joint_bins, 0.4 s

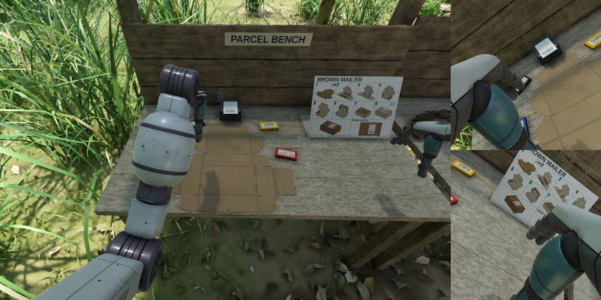R joints 8 70 1 100 64 -58 11, 602 -606 240, 0 0 -100, 100 0 0, 119, tips 21 -14 152, 30 130 154, 6 130 155. L joints 40 2 -14 104 1 -99 14, 730 92 269, 0 0 -100, -100 0 0, 116, tips 21 14 152, 28 -130 153, 6 -117 154. Torso joints 564. Base. Head 0 46. Camera 115 0 765, 70 0 -72, 0 -100 0

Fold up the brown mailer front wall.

128 128 128 128 128 128 128 255 128 128 128 128 128 128 128 128 128 128 128 128 128 128 128 128 179 128 128 128 125 128 127 130 158 91 128 128 128 128 128 128
